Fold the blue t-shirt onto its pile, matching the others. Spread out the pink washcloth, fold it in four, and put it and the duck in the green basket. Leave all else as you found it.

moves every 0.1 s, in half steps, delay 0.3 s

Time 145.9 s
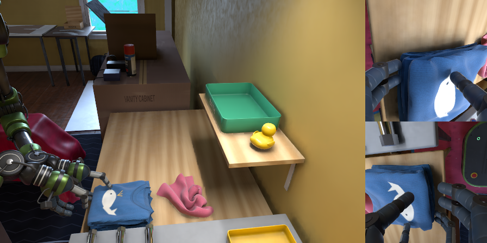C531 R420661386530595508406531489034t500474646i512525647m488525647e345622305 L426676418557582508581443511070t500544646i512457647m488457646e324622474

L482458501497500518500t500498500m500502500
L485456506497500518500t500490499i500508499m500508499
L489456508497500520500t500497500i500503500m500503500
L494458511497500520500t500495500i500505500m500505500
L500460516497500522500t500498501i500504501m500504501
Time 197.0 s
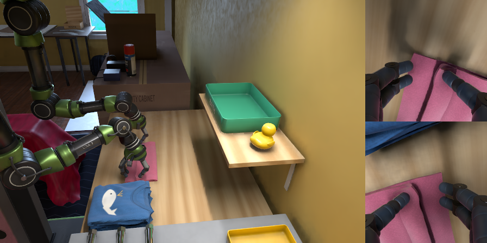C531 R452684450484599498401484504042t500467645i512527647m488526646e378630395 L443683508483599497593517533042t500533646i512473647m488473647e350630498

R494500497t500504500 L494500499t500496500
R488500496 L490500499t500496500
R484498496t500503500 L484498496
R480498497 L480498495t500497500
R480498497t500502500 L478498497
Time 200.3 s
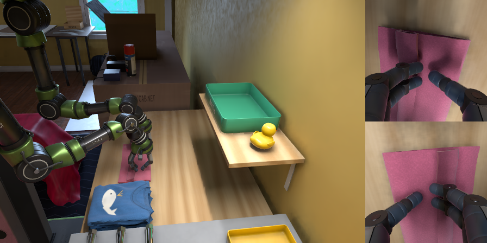C531 R457684461484599498402484486012t500485645i512514646m488514646e385628401 L451684500484599498597516519004t500510643i512489645m488489645e357630499

hold
R494498497 L492500499m500499500
R488498496500500502500 L486500498500500502500
R486500498 L484502498
R488502498 L488502498
R492504499 L492504499
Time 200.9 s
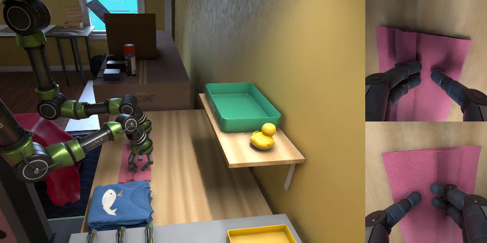C531 R457685461484599498402484486013t500484645i512514647m488515647e385628401 L451684500484599498597516519013t500516645i512485647m488486647e356630499

R494504499t500497500i500504500m500503500 Lt500503500i500497500m500497500
R494504499500500498500t500496500 L494504497500500498500t500504500
R492502497501500494500t500495500i500504500m500505500 L492502497501500494500t500505500i500496500m500496500
R490500497t500493500i500505500m500506500 L490500497501500492500t500507500i500496500m500496500
R488500498501500494500t500492500i500506500m500507500 L488500498t500508500i500495500m500496500
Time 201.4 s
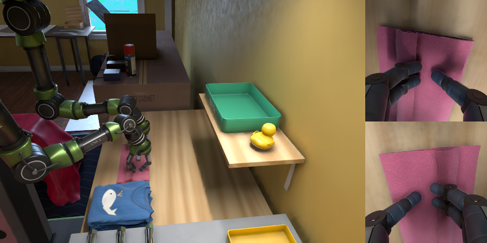C531 R455685461483599498402483486014t500484645i512515647m488515646e384629401 L449685500483599498597517519014t500516645i512485647m488485647e355630499

R490500499501500494500t500491500i500508500m500508500 L490500499501500494500t500509500i500493500m500495500
R490500499501500494500t500491501i500508500m500509501 L490500499t500509500i500492500m500495500
R492500497501500494500t500491501i500508500m500509501 L490500497501500496500t500509500i500491500m500494500
R490500497t500489501i500510500m500510500 L492500497501500496500t500510501i500491500m500494500
R492500499501500496500i500506500m500508500 L492500499501500496500t500509501i500496500m500495500
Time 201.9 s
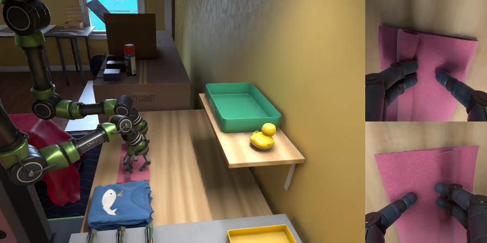C531 R453685460487599498402487486028t500477645i512522646m488522646e381629399 L447685499487599498597513519027t500523645i512480646m488480646e351630499

R492500499t500489500m500509499 L492500499501500496500t500509500i500496500m500494500
R492502499500500498500m500506500 L490502499t500508500
R490502499500500498500t500490500i500503500m500507500 L490502499500500498500t500508500i500494500m500494500
R490500499 L490500499500500498500i500494500m500495500
R490500499500500498500t500490500i500507500m500509500 L490500497500500498500t500508501i500490501m500492501
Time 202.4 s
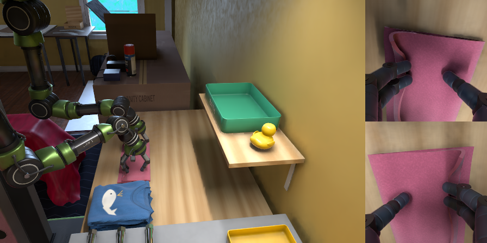C531 R452685460491600499401491486049t500466645i512531646m488533646e379629397 L446685499491600499598510519046t500534645i512471646m488472646e347630499

R490502497500500498500i500508501m500510501 L490502497500500498500i500489501m500491501
R488502496t500490501i500511501m500513501 L490502497500500498500t500509500i500487500m500489500
R488504496500500498500i500512501m500513501 L488502498t500508500i500486501m500488500
R488502496500500498500t500491500i500512500m500513500 L488502498500500498500t500508500i500486501m500488500
R490502497500500498500i500509499 L490502499t500507500i500488500m500490500
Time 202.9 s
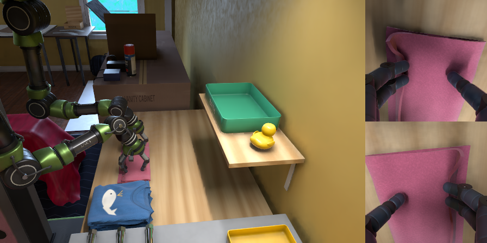C531 R450685460492600499401492486057t500460645i512533646m488535646e378630396 L444685499492600499598508519055t500540645i512468646m488467646e345629499

R490502499t500494499i500504499 L492502499500500498500t500507500i500495500m500495500
R492500499500500498500t500503500i500497500m500497500 L492500499t500503500i500499500m500501500
R490500499t500512500i500490500m500490500 L490500497t500498500i500504500m500504500
R490500499t500518499i500487500m500485500 L490500497t500499500i500501500m500501500
R490500499t500513500i500491500m500490500 L490500497500500498500t500496500i500501500m500501500
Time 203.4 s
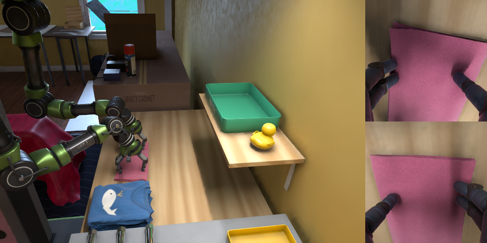C531 R448685460494600499401494486082t500450645i512547646m488550646e376630394 L442685498494600499598506519080t500549645i512450647m488453647e342629499

R490500497t500503500i500498500m500498500 L490500499t500498500m500499500
R492500497t500491501i500508500m500507500 L490500499t500500501i500498500m500497500
Rt500486500i500513500m500511500 Lt500503500m500495500
R496500499t500486500i500512500m500510500 Li500498500
Rt500488500i500508500 Lt500502500
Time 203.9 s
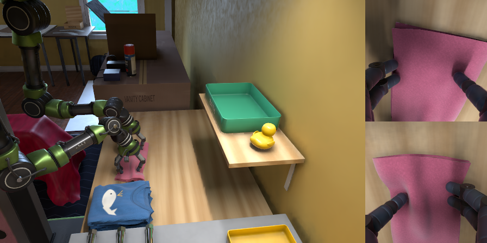C531 R447685459494600500401494486056t500464645i512536646m488538646e375630393 L441685498495600499598505519078t500548645i512452647m488455647e340629500

Rt500492500
Rt500494500
Lt500501500
hold
R500490498t500499500e500490500 L498490500e502490500
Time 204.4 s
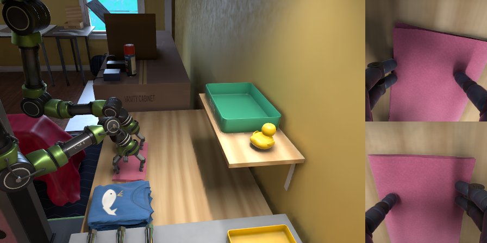C531 R446685459494600500401494486084t500448645i512549647m488549646e374630393 L440685498495600499598505519083t500551645i512451647m488450647e339628500

R500474498e500474500 L498474500t500501500e502474500
R500456500t500501500e500458500 L500456500e502458500
R498442500500500498500t500503500i500498500m500497500e500450500 L498442500e502450500
R498436500t500507500i500495500m500494500e500448500 L498436498t500499500e502448500
R498442500t500503500i500501500m500501500e500448500 L498442498e500448500
R498448500i500502500e502448500 L498448498e502448500
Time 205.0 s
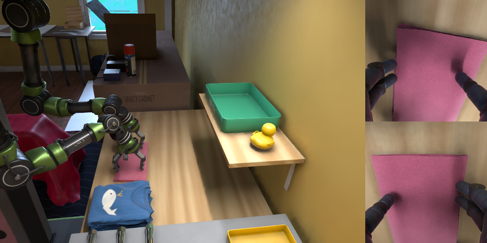C531 R446681459494600500401494486087t500446645i512550646m488550646e374626393 L440681498495600499598505519084t500552645i512451647m488450647e339625500

R498460500e500448500 L500460500e502448500
R498476500t500499500e500464500 L500476500e500464500
L498490500
hold
hold
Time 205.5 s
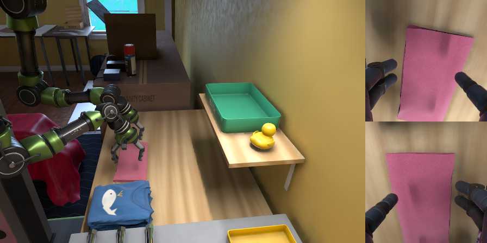C531 R446669459495600500401495486083t500450645i512550647m488549646e374615392 L440669498495600499598505519084t500551645i512451647m488450647e339613500

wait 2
R501494496
R503490492500502500500 L498498500500498500500m500501500
R506484489502506498500 L500498502500496500500
R509476483502510498500i500499500m500499500 L500498502500492500500t500499500
R514468476503512496500 L499498504502488500500t500495500i500503500m500503500
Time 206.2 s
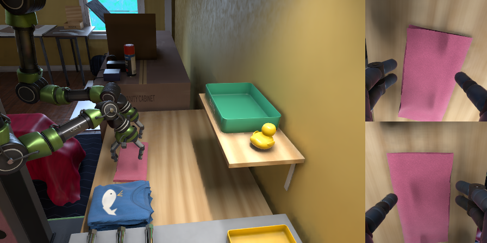C531 R446668459495600500401495486084t500449645i512550646m488550646e374612392 L440668498495600499598505519084t500551645i512451647m488450647e339611500

R518458470505516497500t500501500 L499498504502486498500t500497500i500502500m500502500
R523448465505520495500 L501498506502482498500t500494500i500505500m500505500
R528438462507522495500i500499500m500499500 L501498508500480498500t500499500i500503500m500502500
R535430456507526493500 L501498508500476498500t500495500i500503500m500503500
R539422453507528493500t500501500 L501500510502472498500t500499500i500502500m500502500
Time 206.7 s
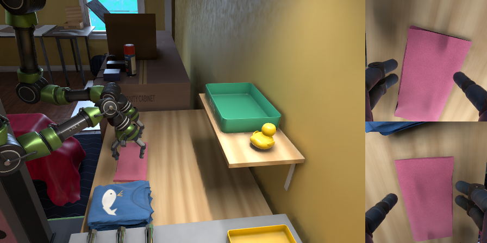C531 R449662455497600502400497493083t500449645i512549646m488549646e373612391 L440668499495600499597505526079t500548645i512452647m488452647e340611500

R544414450507532491500i500499500m500499500 L503500510502468498500t500496500i500503500m500503500
R548408448509534491500 L502502512502466498500t500498500i500503500m500503500
R552406449509534491500t500505500i500496500m500496500 L502502512502464498500t500495500i500504500m500504500
R554408449509534491500t500501500i500499500m500499500 L502506512502464498500t500488498i500509499m500509499
R555408451507534491500t500505500i500496500m500496500 L503508510502462500500t500497500i500502500m500502500
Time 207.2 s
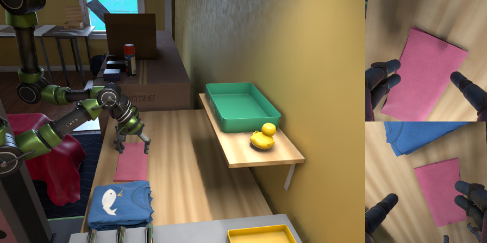C531 R457647446503600508401502514081t500450645i512549646m488549646e373612391 L441668501496600499590504544071t500544645i512456647m488456647e341611500

R557408454507536491500t500499500i500499500m500499500 L501510510502462500500t500490499i500508500m500508500
R561408456507536491500 L501512508502462498500t500502501i500501501m500501501
R563410457509534491500t500499500 L501512506504462499500t500500501i500503500m500503500
R567412459509534491500 L501512504504460499500i500501500m500501500
R568412459509534491500t500501500i500499500m500499500 L499514504502460498500t500498500i500504500m500504500
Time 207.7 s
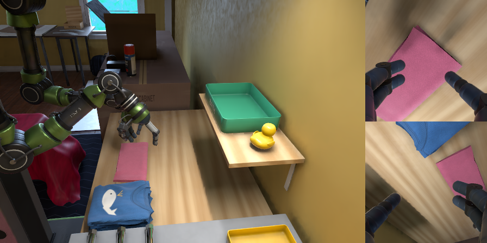C531 R470626435513598513409506540074t500454645i512545646m488546646e381612395 L442670504497600499574503568057t500536645i512462646m488462646e344612500

R572414462507534491500 L499514504502462498500t500494499i500504500m500504500
R574416464507536491500 L500514502502462498500t500497500m500503500
R577420469509536491500t500505500i500496500m500496500 L498514502502462498500t500495499i500504499m500504499
R581422469509536491500t500501500i500499500m500499500 L498514502502462498500t500488497i500510498m500510498
R585424474509534491500t500504500i500496500m500496500 L498514500502462500500t500498500i500501500m500501500
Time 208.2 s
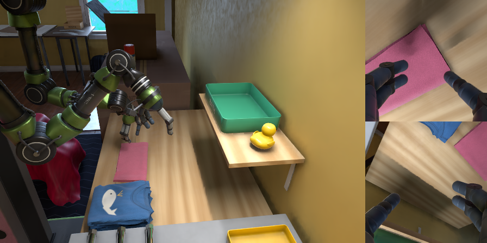C531 R485606426523596516423508563075t500453645i512545646m488545646e397608401 L442673505499600501550500587050t500534645i512467647m488467647e348612500

R589428474509534491500t500499500i500500501m500500501 L500514500502462500500t500492498i500507499m500507499
R592434479510534489500t500500501i500500501 L500514500502462498500t500502502i500500501m500501501
R596438481508534489500t500499500i500501500m500501500 L500514500502462498500t500496500i500504500m500504500
R599444486508534489500 L498514500502462498500t500503502i500499501m500499501
R603450489509534491500 L498514500502464498500
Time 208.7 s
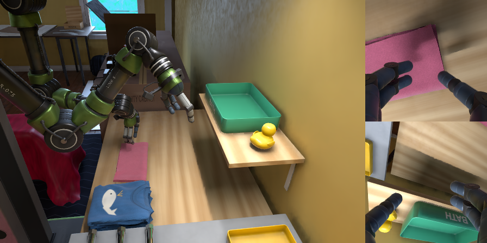C531 R505589419533593515443507582069t500456645i512542647m488542646e418599405 L442676505499600502522498597036t500526644i512473646m488473646e353612499

R602458492509534491500 L498512500502472500500
R599466498509532491500 L498512500500482500500
R593474501507530491500 L498510500t500501500
R582482504507526491500 L498508500
R572488504505518493500 L498506500
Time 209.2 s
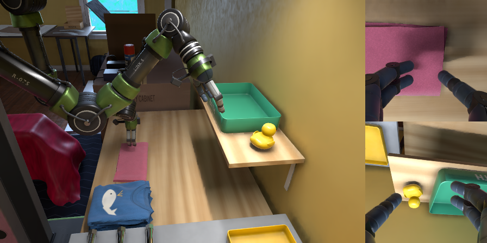C531 R528577416543590512468503595070t500456645i512543647m488543647e436585408 L442680505500600504494496600035t500526646i512474647m488474646e359612498

R560494505503512494500 L498506500
R550496505 L498504500
R538498505 L498504500
R526498504
R516498502
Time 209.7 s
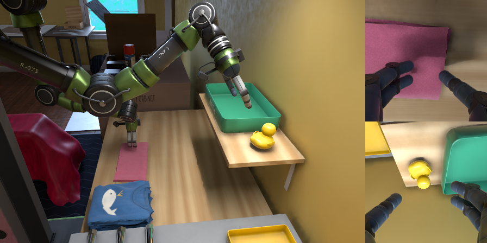C531 R547574416549587507485500599070t500456645i512543647m488543647e447571410 L442682505500600503491497600036t500527646i512474647m488474647e360612498

hold
hold
hold
L498506502
L498514502
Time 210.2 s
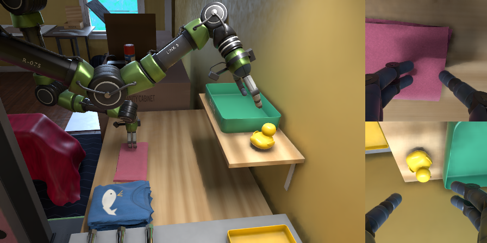C531 R554573417550587507486500599070t500456645i512543647m488543647e450566411 L442682505500600503491497600036t500527646i512474647m488474647e360612498

L498518502
L498516502
L498512502
L498510500t500499500
Lt500495498i500504499m500504499
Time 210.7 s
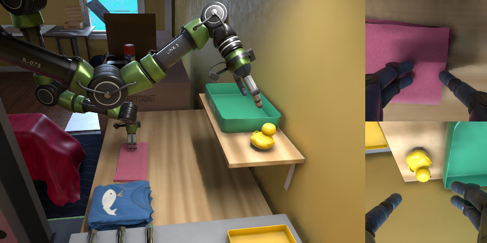C531 R554574417550586507486500599070t500456645i512543647m488543647e450566411 L442685506499600503491497600036t500527646i512474647m488474647e360612498

L498508498t500489497i500508498m500508498
L499506496t500481493i500514496m500514496
Lt500475490i500520494m500520494
L497504495t500478490i500519494m500519494
L497502495t500486494i500513496m500514496
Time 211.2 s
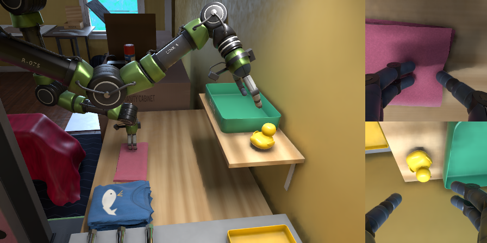C531 R553573417550586507486500599070t500456645i512543647m488543647e450566411 L442686505500600503491497600026t500521644i512478645m488478645e360612498

L497500495t500491497i500508498m500509498
L497500495t500493498i500506499m500507499
L499502494t500493498i500506499
L499502494t500491497i500508498m500508498
L499502494t500490496m500509497
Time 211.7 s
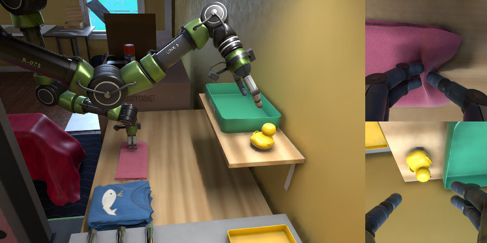C531 R553573417550586507486500599070t500456645i512543647m488543647e450566411 L443686504500600503491497600003t500509640i512489643m488488643e361612498

L497502493t500486494i500511496m500511496
L497504493t500483491i500513494m500514494
L499504494t500480490i500515493m500516493
L499502494t500479489i500516493m500517493
L499502492t500479488m500518492
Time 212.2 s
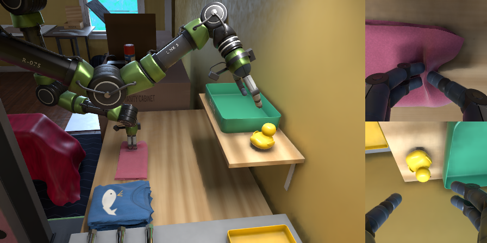C531 R553574417550586507486500599070t500456645i512543647m488543647e450566411 L443686503500600503491497600003t500509641i512490643m488489644e361612498

Lt500479488i500517493
L499504494i500517492
L499504494t500478488
L499502492
hold
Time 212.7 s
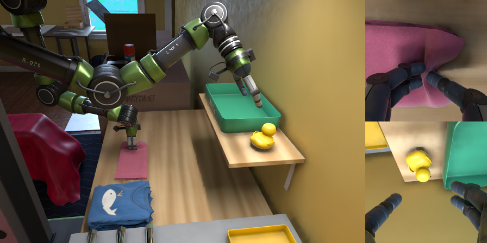C531 R553573417550586507486500599070t500456645i512543647m488543647e450566411 L443686502500600503491497600002t500509641i512491644m488490644e361612498

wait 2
L498500498
L496494497
L497488495
L499482494i500517492m500519491
L499476490
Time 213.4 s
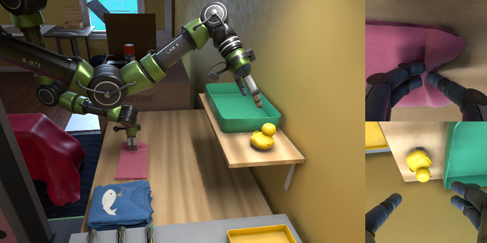C531 R553573417550586507486500599070t500456645i512543647m488543647e450566411 L443686501500600503491497600001t500509641i512491644m488490644e361612498

L500470486500500498500
L501464480
L501462476
L502460470
L501460464500500498500
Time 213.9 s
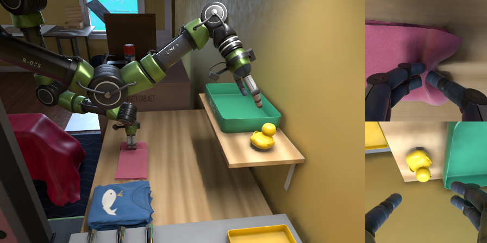C531 R554573417550586507486500599070t500456645i512543647m488543647e450566411 L443682500500600503491497600001t500508641i512491644m488490644e361612498

L502462460
L502466458
L504472456502500500500
L505478452502500498500
L505484452
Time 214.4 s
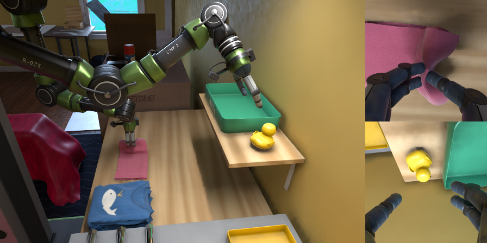C531 R554574417550586507486500599070t500456645i512543647m488543647e450566411 L444673493501600504491496600001t500508641i512491644m488490644e361612497

L503490452
L505496452502500500500
L503504452
L503510452502500498500
L503514454502500498500
